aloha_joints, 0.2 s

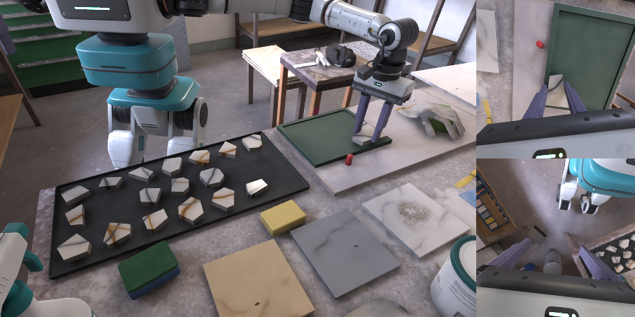R joints 132 50 -98 121 -54 97 -109, 321 -189 291, 0 0 -100, 0 100 0, 128. L joints 108 115 -105 73 -97 89 -77, 161 741 50, 0 0 -100, -60 -80 0, 43. Torso joints 307. Camera 870 540 508, -75 -17 -64, -21 98 -2
[1.878, 2.001, -1.837, 1.279, -1.696, 1.546, -1.348, 0.34, 2.308, 0.864, -1.708, 2.104, -0.944, 1.699, -1.894, 1.00, 0.307]

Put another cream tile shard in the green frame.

[1.877, 2.001, -1.838, 1.277, -1.695, 1.544, -1.349, 0.41, 2.308, 0.865, -1.708, 2.104, -0.944, 1.699, -1.894, 1.00, 0.307]
